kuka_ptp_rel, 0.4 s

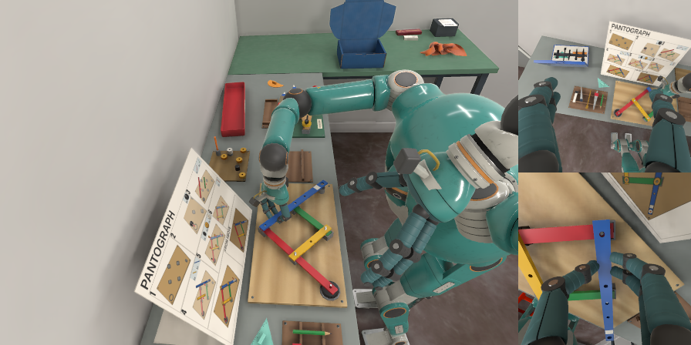R joints 105 30 -67 86 84 -96 130, 489 33 53, 0 -2 -100, 63 -78 1, 14, tips 0 -16 144, 12 15 147, -12 15 146. L joints 89 132 -19 116 -59 82 -56, 378 376 435, 68 -2 -74, 3 -100 6, 126, tips 0 75 145, 12 -74 147, -12 -74 147. Torso joints 407. Base. Camera 505 652 809, 3 -73 -68, -100 2 -6

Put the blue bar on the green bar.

R: PTP_REL {A1 -0.36, A2 0.20, A3 -0.11, A4 0.18, A5 -0.24, A6 0.23, A7 -0.12}
R: GRIP(0.0)
L: PTP_REL {A1 -0.15, A2 -0.07, A3 0.18, A4 -0.02, A5 -0.04, A6 0.03, A7 0.08}
